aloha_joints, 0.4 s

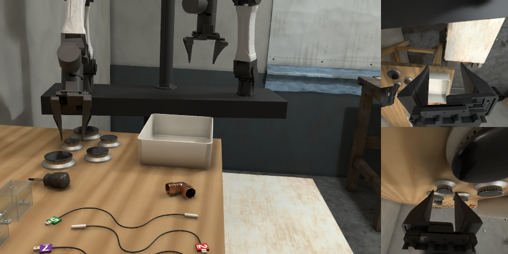R joints 3 23 120 -5 88 -4, 508 -274 32, 67 7 -74, -13 99 -2, 50. L joints 41 8 88 83 90 42, 252 97 210, 2 -1 -100, -2 100 -2, 75. Camera 1573 -88 384, -95 11 -29, 11 99 5
[0.710, 0.132, 1.544, 1.441, 1.572, 0.727, 1.00, 0.052, 0.400, 2.099, -0.090, 1.537, -0.071, 0.66]

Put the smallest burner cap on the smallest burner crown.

[0.710, 0.132, 1.544, 1.441, 1.572, 0.727, 1.00, 0.049, 0.185, 2.074, 0.235, 1.523, -0.070, 1.00]
